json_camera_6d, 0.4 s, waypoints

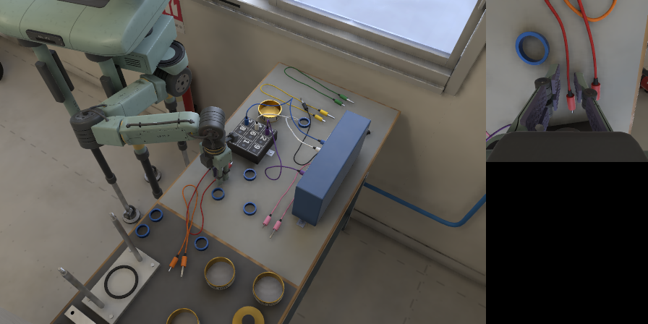R -76 41 1248, 2 57 82, -70 -58 42, 21. Base. Camera 1963, -3 -57 -82
{"arm": {"position": [-0.076, 0.041, 1.248], "rotation": [-0.711, 0.586, -0.389, -0.703, -0.576, 0.417], "gripper": 0.021}, "base": [0.000, 0.000, 0.000]}

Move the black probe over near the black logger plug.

{"arm": {"position": [-0.060, -0.032, 1.168], "rotation": [-0.607, 0.661, -0.442, -0.794, -0.487, 0.363], "gripper": 0.021}, "base": [0.000, 0.000, 0.000]}
